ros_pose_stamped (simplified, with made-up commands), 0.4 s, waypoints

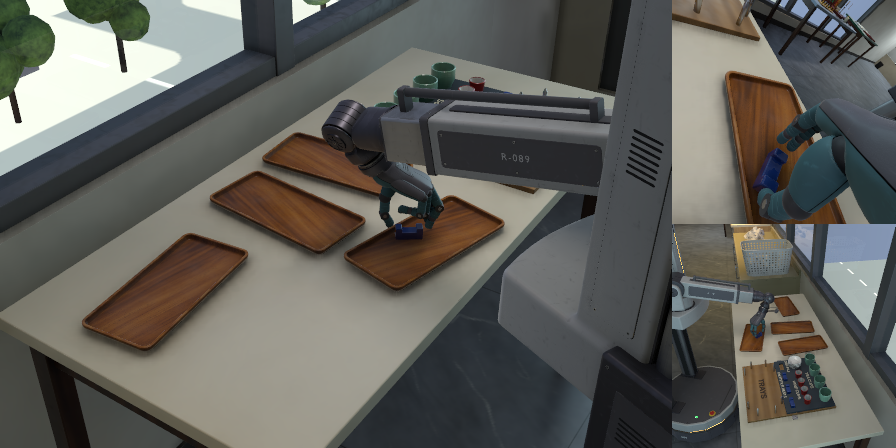R 503 81 864, 0 0 -100, -52 -85 0, 55, tips 15 12 122, 24 82 123, 7 83 123, -8 32 78, -18 32 71. Base. Camera -576 891 1755, 71 -43 -56, -53 -85 -2
pose: {position: {x: 0.5030, y: 0.0813, z: 0.8637}, orientation: {x: 0.962, y: -0.272, z: 0.001, w: 0.001}}
gripper: {position: 0.0549}
thumb: {thumb_x: 0.0151, thumb_y: 0.0125, thumb_z: 0.1224}
index: {index_x: 0.0236, index_y: 0.0822, index_z: 0.1231}
middle: {middle_x: 0.0065, middle_y: 0.0825, middle_z: 0.1234}
ring: {ring_x: -0.0085, ring_y: 0.0317, ring_z: 0.0785}
little: {little_x: -0.0184, little_y: 0.0320, little_z: 0.0705}
base: {forward: 0.0000, left: 0.0000, turn_left: 0.000}

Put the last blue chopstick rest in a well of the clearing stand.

pose: {position: {x: 0.5027, y: 0.0817, z: 0.8531}, orientation: {x: 0.962, y: -0.271, z: 0.001, w: 0.001}}
gripper: {position: 0.0500}
thumb: {thumb_x: 0.0151, thumb_y: 0.0150, thumb_z: 0.1224}
index: {index_x: 0.0236, index_y: 0.0807, index_z: 0.1231}
middle: {middle_x: 0.0066, middle_y: 0.0787, middle_z: 0.1234}
ring: {ring_x: -0.0085, ring_y: 0.0315, ring_z: 0.0777}
little: {little_x: -0.0181, little_y: 0.0322, little_z: 0.0708}
